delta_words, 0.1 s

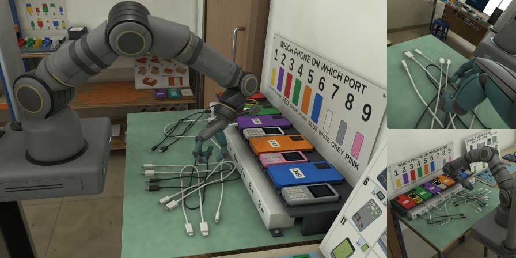R 52 438 654, 12 93 -35, -95 0 -31, 12, tips 15 22 91, 15 57 92, 5 36 62. Base. Camera 502, 1 46 89, 100 -1 0

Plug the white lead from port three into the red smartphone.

R right 7 down 8 near 40 cw 12 open 1t500501500i500500500m500500500 B500500500
